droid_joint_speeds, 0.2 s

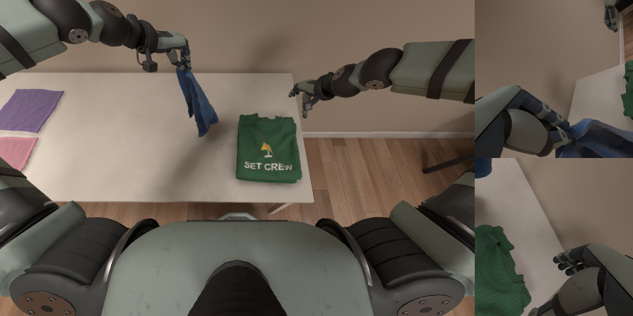R joints 140 41 29 116 28 4 -42, 518 -209 1088, 0 0 -100, 94 33 0, 81, tips 13 -9 103, 18 88 105, 3 88 105, -11 88 102. L joints 136 44 47 100 25 -17 -66, 566 147 1198, 14 -15 -98, -69 69 -20, 0, tips 12 -28 105, 18 -41 105, 2 -41 106, -10 -38 102. Torso joints 837. Base. Head 0 66. Camera 115 0 1546, 41 0 -91, 0 -100 0

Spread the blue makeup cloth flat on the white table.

[0.00, -0.01, 0.00, 0.00, 0.00, 0.00, 0.01, 0.00, 0.000, 0.000, 0.000, 0.000, 0.000, 0.000, 0.000, 0.000, 0.000, 0.000, 0.000, 0.000, 0.00, 0.00, 0.00, 0.00, 0.00, 0.00, 0.00, 1.00, 0.000, 0.000, 0.000, 0.000, 0.000, 0.000, 0.000, 0.000, 0.000, 0.000, 0.000, 0.000, 0.000, 0.000, 0.005, 0.00, 0.00, 0.00]
